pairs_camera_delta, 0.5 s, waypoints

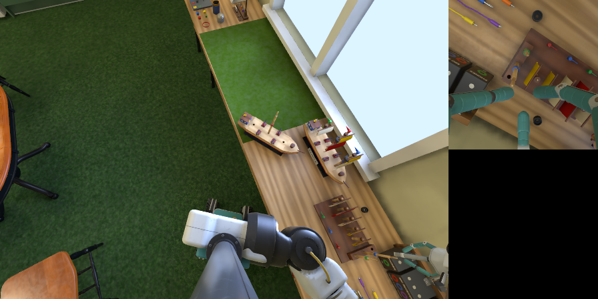R 703 416 787, 0 36 93, -35 -87 34, 28, tips 0 -20 200, 18 10 200, -18 11 200. Base. Camera 1196, -1 -36 -93

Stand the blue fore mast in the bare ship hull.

position x=+10 y=+59 z=+111 rotation rx=-0.4 ry=+0.8 rz=+0.8 grip=+1 thumb thumb_x=+0 thumb_y=+0 thumb_z=+0 index index_x=+0 index_y=+0 index_z=+1 middle middle_x=+0 middle_y=+0 middle_z=+1
